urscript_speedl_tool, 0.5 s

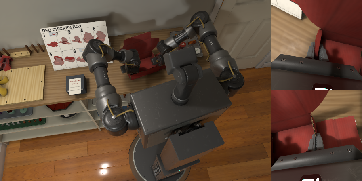R 108 1189 832, -21 82 53, 93 0 37, 2. L -92 1190 774, -21 82 54, 93 0 37, 15. Base. Camera 1226, -2 90 45, 100 3 0

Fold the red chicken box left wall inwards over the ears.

speedl(in_tool([0.000, 0.000, 0.000, 0.00, 0.00, 0.00]), a=5) # right
rq_move(254) # right
speedl(in_tool([0.006, -0.001, -0.009, -0.06, 0.00, -0.04]), a=5) # left
rq_move(255) # left
set_base([0.000, 0.000, 0.000])
